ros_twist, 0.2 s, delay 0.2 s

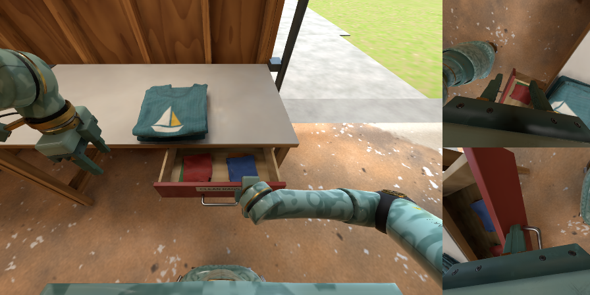R 389 -84 770, 48 1 -88, -88 0 -48, 0. L 390 303 972, 1 0 -100, 98 18 0, 56. Base. Head 0 52. Camera 169 0 1297, 62 0 -78, 0 -100 0

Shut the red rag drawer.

right_twist: {linear: {x: 0.097, y: 0.000, z: -0.004}, angular: {x: 0.00, y: -0.24, z: 0.04}}
right_gripper: {position: 0.000}
left_twist: {linear: {x: 0.000, y: 0.000, z: 0.000}, angular: {x: 0.00, y: 0.00, z: 0.00}}
left_gripper: {position: 0.056}
cmd_vel: {linear: {x: 0.000, y: 0.000}, angular: {z: 0.00}}
head: {pan: 0.00, tilt: 0.00}
